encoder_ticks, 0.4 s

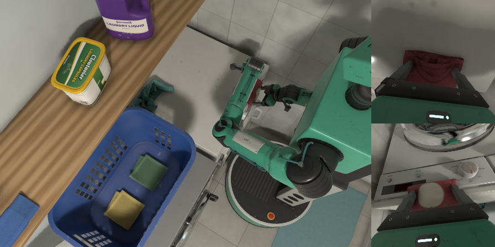R joints -40 2 -7 125 -12 -43 13, 328 -220 -12, 66 -2 -75, 3 100 -1, 96. L joints 48 -12 -90 73 43 -86 -94, 420 -220 20, 9 -1 -100, -1 -100 1, 107. Torso joints 809. Base. Camera 293 577 1403, 19 -31 -93, -87 -49 -2
1588,2072,1963,3465,1909,1556,2196,96,2599,1917,1026,2884,2541,1073,978,107,809,0,0,2048

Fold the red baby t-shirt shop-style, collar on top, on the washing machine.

1588,2072,1962,3481,1910,1542,2193,96,2603,1915,1029,2868,2544,1079,967,107,809,0,0,2048
